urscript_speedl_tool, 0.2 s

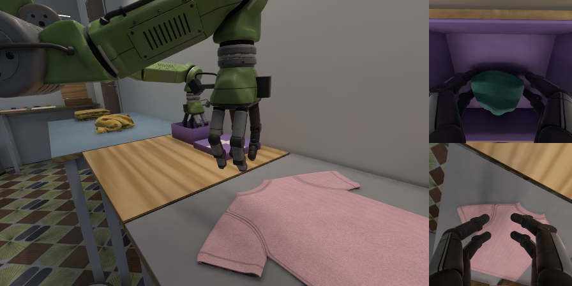R 36 129 345, 0 100 0, 44 0 90, 36, tips 18 -26 146, 18 26 147, -18 26 146, -18 -26 146. L -93 220 905, 0 100 0, 61 0 -79, 84, tips 18 50 147, 18 -50 146, -18 -51 147, -18 51 146. Base. Camera 241, -1 28 96, 100 4 0

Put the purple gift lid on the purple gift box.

speedl(in_tool([0.000, 0.000, 0.000, 0.00, 0.00, 0.00]), a=5) # right
rq_move(183) # right
set_thumb([0.000, 0.000, 0.000]) # right
set_index([0.000, 0.000, 0.000]) # right
set_middle([0.000, 0.000, 0.000]) # right
set_ring([0.000, 0.000, 0.000]) # right
speedl(in_tool([0.000, -0.004, -0.004, 0.00, 0.00, 0.00]), a=5) # left
rq_move(80) # left
set_thumb([0.000, 0.017, -0.001]) # left
set_index([0.000, -0.011, 0.001]) # left
set_middle([0.000, -0.016, 0.000]) # left
set_ring([0.000, 0.013, -0.001]) # left
set_base([0.000, 0.000, 0.00])
